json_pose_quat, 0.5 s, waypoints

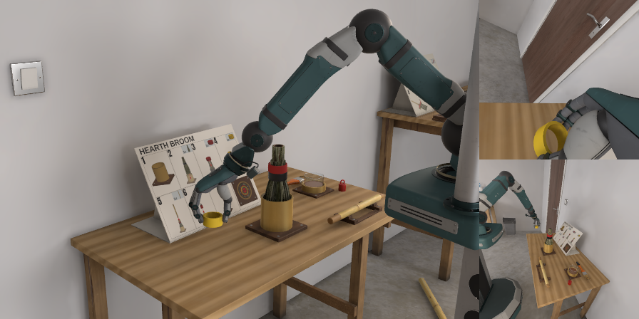R 430 488 171, 0 0 -100, 62 78 0, 43, tips 15 14 125, 21 72 125, 4 72 126. Base. Camera -625 1170 719, 77 -56 -30, -59 -81 0
{"arm": {"position": [0.430, 0.488, 0.171], "rotation": [0.000, 0.330, 0.944, -0.001], "gripper": 0.043, "thumb": [0.015, 0.014, 0.125], "index": [0.021, 0.072, 0.125], "middle": [0.004, 0.072, 0.126]}, "base": [0.000, 0.000, 0.000]}

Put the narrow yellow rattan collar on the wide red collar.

{"arm": {"position": [0.431, 0.486, 0.295], "gripper": 0.029, "thumb": [0.016, 0.029, 0.123], "index": [0.020, 0.063, 0.124], "middle": [0.004, 0.067, 0.124]}}
